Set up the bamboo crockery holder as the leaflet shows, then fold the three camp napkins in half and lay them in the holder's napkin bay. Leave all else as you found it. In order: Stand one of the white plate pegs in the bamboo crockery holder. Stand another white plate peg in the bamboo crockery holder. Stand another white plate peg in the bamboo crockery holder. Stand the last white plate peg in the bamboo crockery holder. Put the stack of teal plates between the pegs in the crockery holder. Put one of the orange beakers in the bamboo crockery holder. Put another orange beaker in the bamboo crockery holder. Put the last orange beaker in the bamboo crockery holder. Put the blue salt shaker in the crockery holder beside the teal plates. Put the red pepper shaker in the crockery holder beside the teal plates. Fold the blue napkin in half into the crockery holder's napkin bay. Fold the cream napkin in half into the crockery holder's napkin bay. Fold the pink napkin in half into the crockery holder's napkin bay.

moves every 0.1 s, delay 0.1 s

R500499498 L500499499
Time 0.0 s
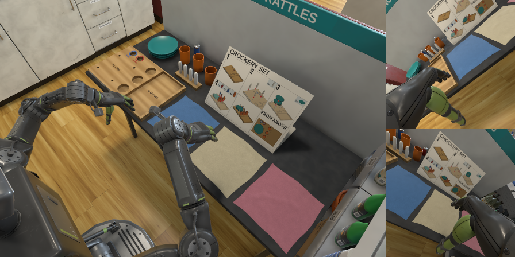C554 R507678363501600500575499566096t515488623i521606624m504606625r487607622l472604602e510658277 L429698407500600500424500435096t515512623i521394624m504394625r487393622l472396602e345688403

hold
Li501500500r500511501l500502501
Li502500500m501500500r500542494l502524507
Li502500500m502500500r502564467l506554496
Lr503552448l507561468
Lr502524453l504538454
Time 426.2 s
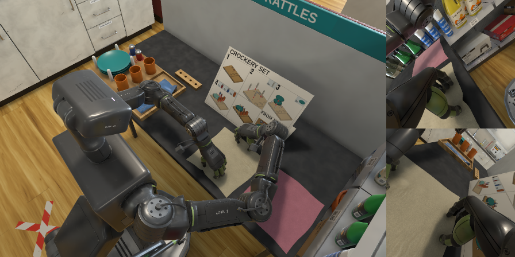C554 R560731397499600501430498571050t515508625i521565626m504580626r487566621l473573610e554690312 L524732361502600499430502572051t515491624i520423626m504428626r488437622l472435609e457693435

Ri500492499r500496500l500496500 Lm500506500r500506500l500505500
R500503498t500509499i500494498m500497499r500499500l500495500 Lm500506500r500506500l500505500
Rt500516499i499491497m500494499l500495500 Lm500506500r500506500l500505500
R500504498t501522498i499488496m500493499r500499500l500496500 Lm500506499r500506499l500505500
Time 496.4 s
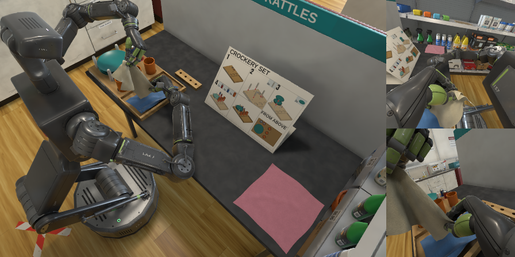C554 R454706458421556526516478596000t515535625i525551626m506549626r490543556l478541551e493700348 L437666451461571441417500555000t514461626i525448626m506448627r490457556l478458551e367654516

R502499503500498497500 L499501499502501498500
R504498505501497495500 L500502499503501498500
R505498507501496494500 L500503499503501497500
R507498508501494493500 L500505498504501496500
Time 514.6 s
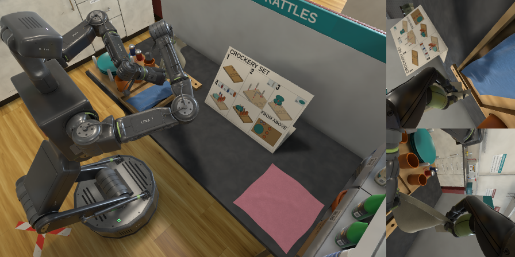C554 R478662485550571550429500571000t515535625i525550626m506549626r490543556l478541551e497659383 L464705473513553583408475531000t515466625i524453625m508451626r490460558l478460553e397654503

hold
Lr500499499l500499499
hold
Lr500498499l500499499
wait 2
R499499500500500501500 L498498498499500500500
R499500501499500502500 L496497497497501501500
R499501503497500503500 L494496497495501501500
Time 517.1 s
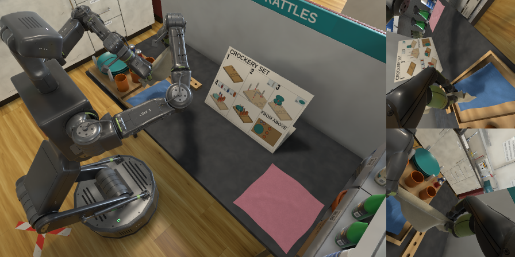C554 R476675491522595523429500571000t515535625i525550626m506549626r490543556l478541551e491660397 L448697461511591540420484558000t515466625i524453625m508451626r490458556l478458551e375655514

R495511499495500505500 L489494494490503504500
R494512498494500506500 L490494494490503503500
R494512498494500506500 L490494493490503503500
R493512497495500506500 L490495493490503504500
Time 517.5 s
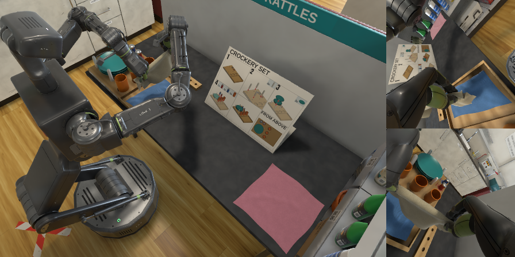C554 R473681490514598515429500571000t515535625i525550626m506549626r490543556l478541551e489662400 L443695458508596525423490563000t515466625i524453625m508451626r490458556l478458551e370658516

R493513496495500506500 L490495493490503504500
R492513496494500506500 L490495493491503503500
R492512496494500505500 L491495494491503503500
R493511496495500505500 L492495495492503503500
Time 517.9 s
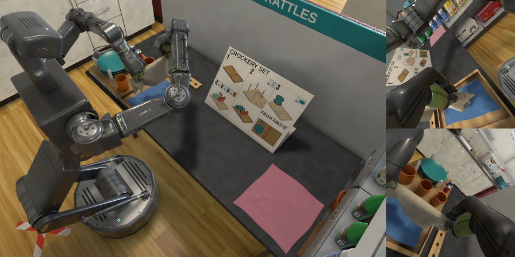C554 R470687489506600506429500571000t515535625i525550626m506549626r490543556l478541551e488665402 L439694454504599511427495568000t515466625i524453625m508451626r490458556l478458551e366660517

R494509496497500504500 L493495495493502503500
R495506496498500503500 L494497495495501502500
R496504497498500502500 L496498496496501501500
R498502498
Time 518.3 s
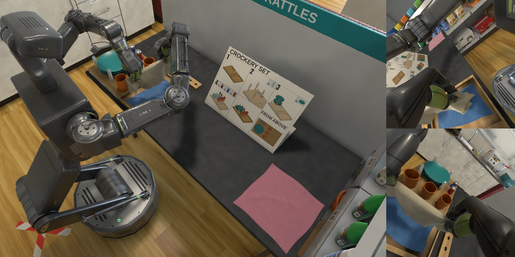C554 R467691488500600501429499571000t515535625i525550626m506549626r490543556l478541551e488668402 L436692452501600501429500570000t515466625i524453625m508451626r490458556l478458551e364662518

hold
hold
hold
hold
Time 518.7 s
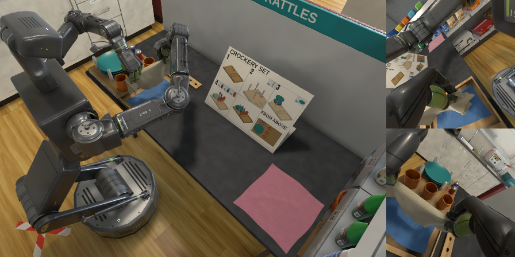C554 R467691488500600500429500571000t515535625i525550626m506549626r490543556l478541551e488668402 L436692452500600500429500571000t515466625i524453625m508451626r490458556l478458551e364662518

hold
R500499498
hold
hold
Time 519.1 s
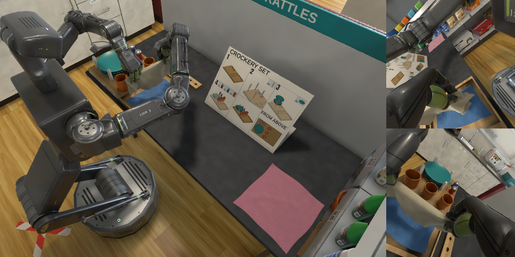C554 R467691487500600500429500571000t515535625i525550626m506549626r490543556l478541551e488668402 L436692452500600500429500571000t515466625i524453625m508451626r490458556l478458551e364662518

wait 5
L500499499499500501500
R499498498501500499500 L500499499498500502500
R499498498502500498500 L500499499498500503500
R500499498502500498500 L500499499497500504500
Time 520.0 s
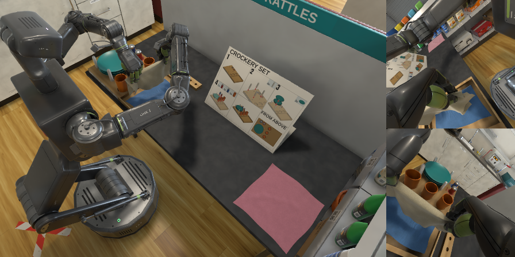C554 R467691487501600502429500571000t515535625i525550626m506549626r490543556l478541551e489668401 L436692452498600498429500571000t515466625i524453625m508451626r490458556l478458551e365663518

R500499498502500498500 L500499499496500504500
R499499498503500497500 L501499500495500505500
R499499498503500496500e503498495 L501499500495500505500
R499499498503500497500 L501499500495500505500
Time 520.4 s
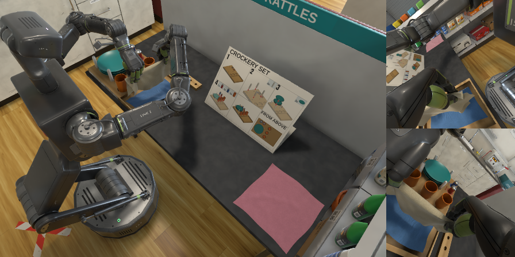C554 R467691487506600505429500571000t515535625i525550626m506549626r490543556l478541551e490668399 L436692452491599491429500571000t515466625i524453625m508451626r490458556l478458551e366664517

R499498498503500497500 L500499500496500505500
R499499498503500498500 L500500500496500505500
R500499499502500498500 L500499499497500503500
L500499499498500502500
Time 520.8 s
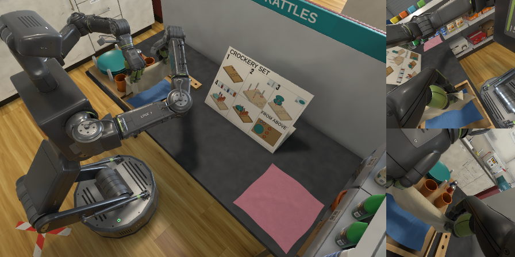C554 R467691487509599509429500571000t515535625i525550626m506549626r490543556l478541551e491668398 L436692453485598485429500571000t515466625i524453625m508451626r490458556l478458551e367665517

R499499498
hold
hold
hold
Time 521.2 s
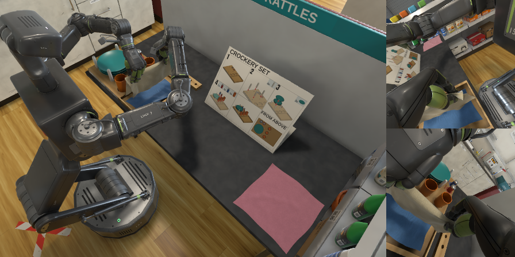C554 R467691487509599509429500571000t515535625i525550626m506549626r490543556l478541551e491668398 L436692452484597484429500571000t515466625i524453625m508451626r490458556l478458551e367666517

hold
hold
hold
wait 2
R498499501 L498499500
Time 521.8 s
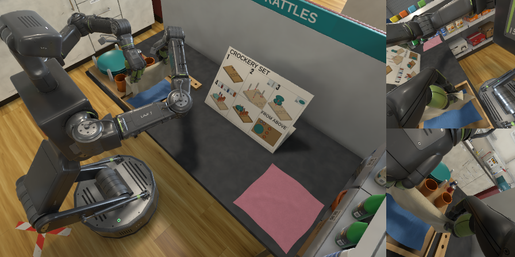C554 R467691487509599509429500571000t515535625i525550626m506549626r490543556l478541551e491668398 L436692452484597484429500571000t515466625i524453625m508451626r490458556l478458551e367666517

R497499503 L497500502501500499500
R496500504 L495500504
R495500506500501500500 L494500505502500498500
R493501508 L492501507502500498500
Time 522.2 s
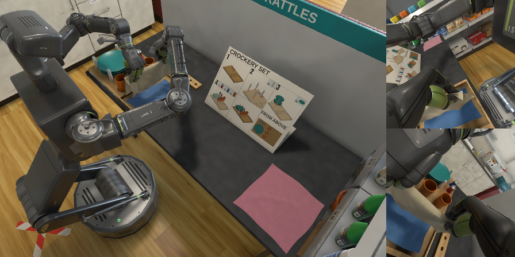C554 R466692489509599509429500571000t515535625i525550626m506549626r490543556l478541551e490668400 L435693454485598486429500571000t515466625i524453625m508451626r490458556l478458551e364666518

R491501509500500501500 L491502508503500497500
R491502510 L491502509503500497500
R491503510499500501500 L491502509502500498500
R492503509 L491503509502500499500
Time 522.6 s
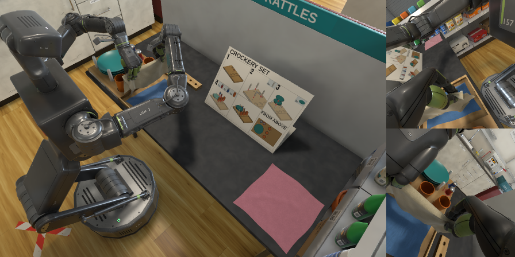C554 R462693494508599508430500571000t515535625i525550626m506549626r490543556l478541551e486668404 L431694459489599489429500571000t515466625i524453625m508451626r490458556l478458551e358666518

R491503509 L491503508502500499500
R491504508 L491504508
R491505507 L491505508
R492506507 L491506507
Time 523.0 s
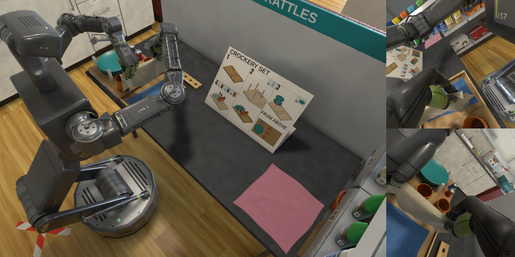C554 R458695498508599507430500571000t515535625i525550626m506549626r490543556l478541551e483669408 L427696463490599491429500570000t515466625i524453625m508451626r490458556l478458551e352668519

R492506507 L492506506
R494508505 L494508505
R496510503 L496510503
R500512499e501504499 L500512499
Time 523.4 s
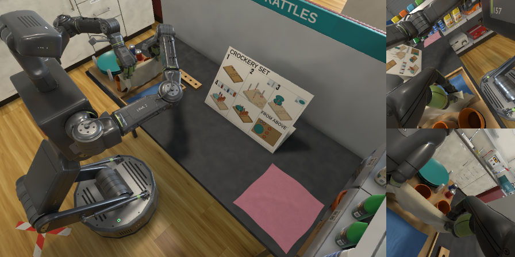C554 R455699501508599507430500571000t515535625i525550626m506549626r490543556l478541551e481671410 L424700466490599491429500571000t515466625i524453625m508451626r490458556l478458551e347670519

R503512495 L503512495e502503500
R505510493 L505511493e505502500
R505509492 L506509493e506501500
R506509492501500501500 L505509493
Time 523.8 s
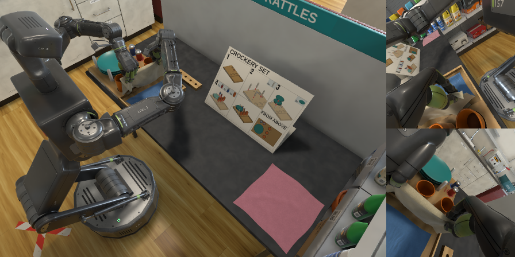C554 R457704499508599508430500571000t515535625i525550626m506549626r490543556l478541551e483673408 L426706464490599491429499571000t515466625i524453625m508451626r490458556l478458551e349671519

R505506493 L505505493501500500500
R504503495 L504504494
R503502496 L503503496501500501500
hold
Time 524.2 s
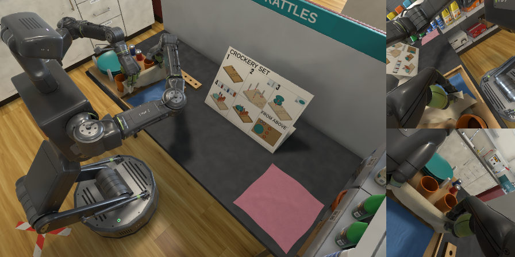C554 R459707497507599509430499571000t515535625i525550626m506549626r490543556l478541551e485675405 L428708462489599492429498571000t515466625i524453625m508451626r490458556l478458551e352672519

hold
hold
hold
hold
R500499498 L501499497
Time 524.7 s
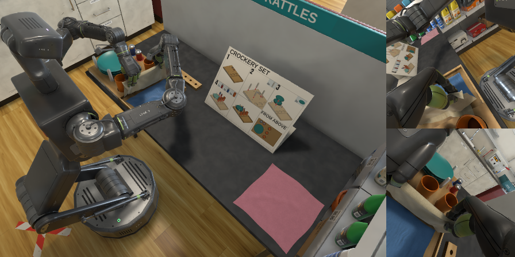C554 R459707497507599508430499571000t515535625i525550626m506549626r490543556l478541551e485675405 L428708462489599492429498571000t515466625i524453625m508451626r490458556l478458551e352672519

R500499498501499500500 L502499497500499500500
R501499497501498500500 L504499496500498500500
R501499497500497501500 L505499495500497500500
R501500497500496501500 L505499494500496499500
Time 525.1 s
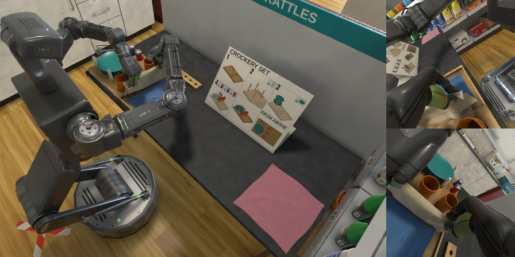C554 R459707496506599509428498569000t515535625i525550626m506549626r490543556l478541551e485676405 L430708461489599491427498569000t515466625i524453625m508451626r490458556l478458551e354672519

R500500497500495500500 L506499493500495499500
R500499497500495500500 L506499492500495500500
R501499497500495500500 L507498492500496500500
R502500497500496500500 L507498492500496500500
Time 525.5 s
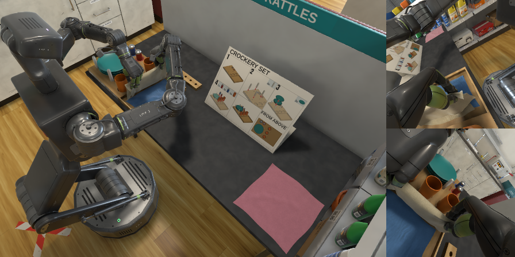C554 R460707496505599509423498564000t515535625i525550626m506549626r490543556l478541551e485676406 L432708458490599490423499564000t515466625i524453625m508451626r490458556l478458551e356672518

R501500497500496500500 L507499493500496500500
R501499497500496500500 L505499493500496500500
R501499497500497500500 L504499494500496500500
R501499498501497500500 L503499496
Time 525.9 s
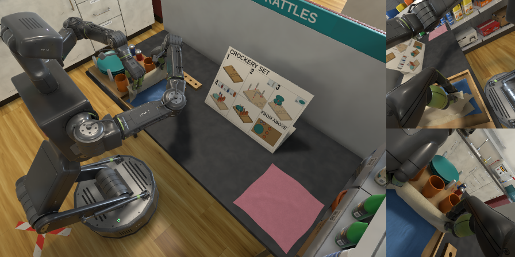C554 R460708495505599510420498559000t515535625i525550626m506549626r490543556l478541551e484676406 L435708456491599489419499559000t515466625i524453625m508451626r490458556l478458551e359671518

R500499498 L503499497500499500500
L502499497500499500500
hold
hold
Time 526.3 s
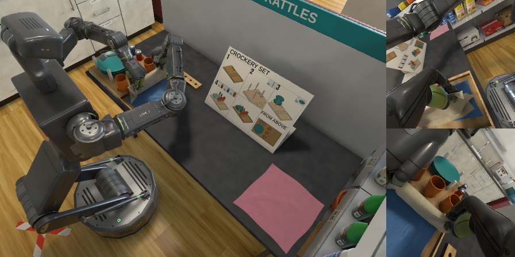C554 R460708495505599510419498558000t515535625i525550626m506549626r490543556l478541551e484677406 L436708455491599489419499558000t515466625i524453625m508451626r490458556l478458551e360671518

hold
R500499498 L499500500
R500499498500501500500 L498501501501501500500
R500500498500503501500 L497502501502503500500
R501500498500504501500 L496502501502504500500
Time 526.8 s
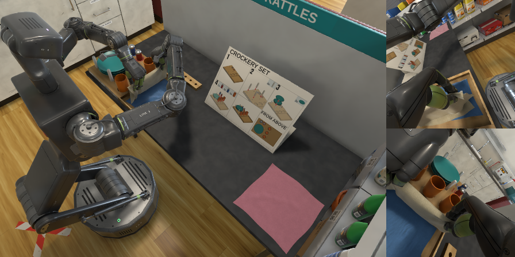C554 R460708495504599510420497560000t515535625i525550626m506549626r490543556l478541551e485677405 L435708456491599491420498560000t515466625i524453625m508451626r490458556l478458551e359671518

R501500498500504500500 L496503502502504500500
R501500498500504500500 L495504502502505500500
R501501498500505500500 L494505503502505500500
R501501497500506500500 L494504503503505500500
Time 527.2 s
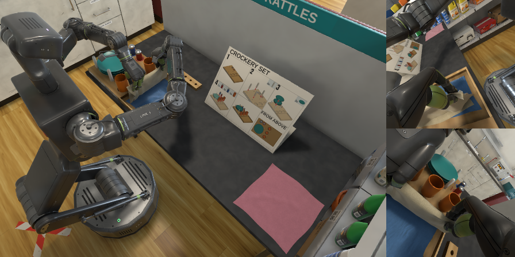C554 R461708495505599510424497565000t515535625i525550626m506549626r490543556l478541551e486677404 L433710457490599494424496565000t515466625i524453625m508451626r490458556l478458551e358672518

R501500497501505500500 L495504503503505499500
R501500497501505500500 L495504503503505499500
R501500498500504501500 L495504503502505500500
R501500498500504501500 L496503502502504500500
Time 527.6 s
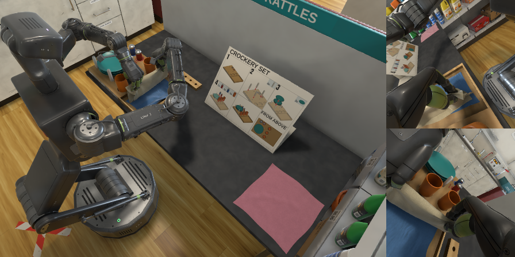C554 R461709494505599510429497570000t515535625i525550626m506549626r490543556l478541551e487678402 L431713459491600499429494570000t515466625i524453625m508451626r490458556l478458551e356673518

R500500499500503500500 L497502501501503500500
R500500498 L498501500501502500500
R499499498500501500500
hold
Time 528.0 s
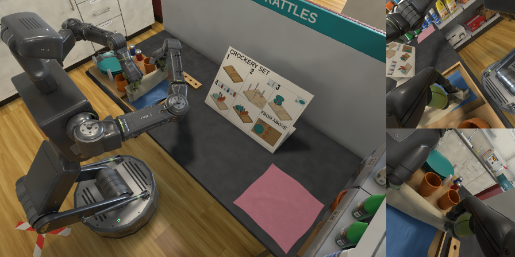C554 R462709494505599509431497572000t515535625i525550626m506549626r490543556l478541551e487678401 L430713460491600500431493572000t515466625i524453625m508451626r490458556l478458551e356673518

R500499499
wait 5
L500499498
hold
hold
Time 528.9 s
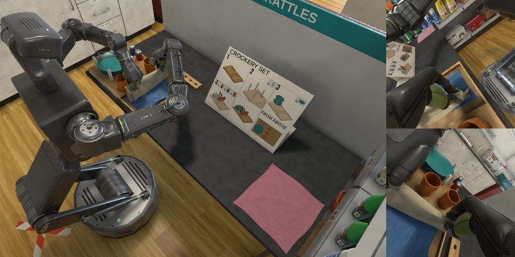C554 R462709494505599509431497573000t515535625i525550626m506549626r490543556l478541551e487678401 L430713460491600500431493572000t515466625i524453625m508451626r490458556l478458551e356673518

L500499499
R500499498 L501499498
R501499497501500500500 L502499497
R503500495 L503498496500501501500
R505500494502500501500 L504498494
R506501492 L505498492500501501500
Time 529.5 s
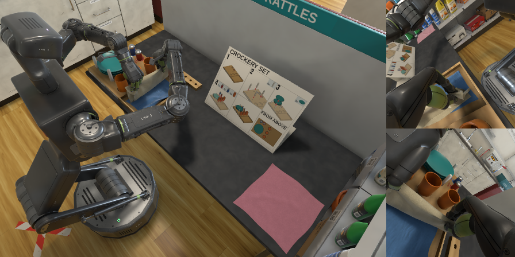C554 R462710493505599510431496573000t515535625i525550626m506549626r490543556l478541551e488679399 L431713459490599500432493573000t515466625i524453625m508451626r490458556l478458551e359673518

R506502491502500502500 L507499491500500501500
R506503491e505502490 L508500490500499501500
R507504491501499501500 L508501490500498501500
R507504492502498501500 L508502491501498501500
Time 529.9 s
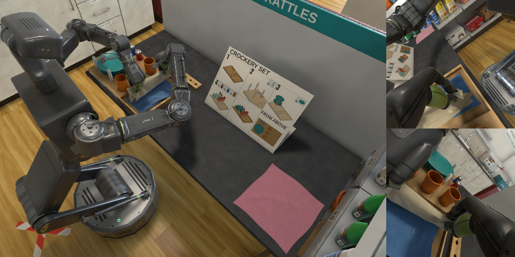C554 R465711490503599513431493572000t515535625i525550626m506549626r490543556l478541551e491681395 L434713456488599500431492572000t515466625i524453625m508451626r490458556l478458551e364673517

R506505492502498501500 L507503491502498501500
R506505492501498501500 L507504491502498501500
R507506492501498502500 L507504491502499501500e513498497
R507506492502499502500 L507505492502499501500e514497496
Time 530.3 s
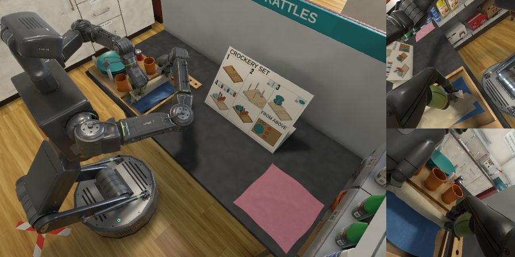C554 R468714487500599515429490570000t515535625i525550626m506549626r490543556l478541551e492684391 L437715452486599502430489570000t515466625i524453625m508451626r490458556l478458551e370673516

R506506492 L507506492502499502500
R505508492501500501500 L506506492
R505507493502500502500 L505506493501500501500
R505508494502500502500 L505507494502500501500
